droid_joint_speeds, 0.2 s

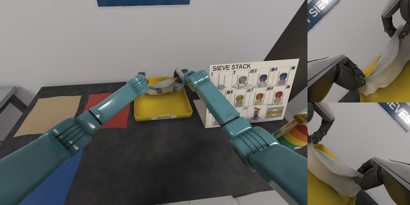R joints 53 9 -32 64 10 -42 21, 725 -130 889, 39 7 -92, 90 16 40, 0, tips 18 50 120, 22 63 125, 5 63 124. L joints 59 3 -53 62 -8 -55 59, 705 51 887, 40 2 -92, -92 -3 -40, 0, tips 15 -35 124, 22 -49 125, 5 -50 124. Torso joints 299. Base. Head 0 48. Camera 150 0 1352, 67 0 -74, 0 -100 0

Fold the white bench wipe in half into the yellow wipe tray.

[-0.20, 0.06, 0.01, 0.19, -0.07, -0.02, 0.06, 1.00, 0.000, 0.000, 0.000, 0.000, 0.000, 0.000, 0.000, 0.000, 0.000, -0.16, 0.08, -0.07, 0.22, -0.03, -0.10, 0.08, 1.00, 0.000, 0.000, 0.000, 0.000, 0.000, 0.000, 0.000, 0.000, 0.000, -0.001, 0.000, 0.000, 0.00, 0.00, 0.00]
